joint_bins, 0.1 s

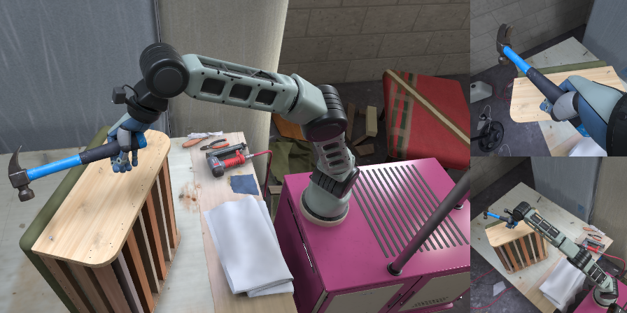R joints -37 25 -41 48 25 79 73, 936 168 620, 18 70 -70, 62 -63 -47, 0, tips 10 42 101, 17 38 104, 2 42 104, -9 38 100, -23 39 91. Camera 826 672 1167, -17 -67 -73, -98 19 5

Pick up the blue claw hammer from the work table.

128 125 129 134 124 130 115 0 128 128 128 128 128 128 128 128 128 128 128 128 128 128 128
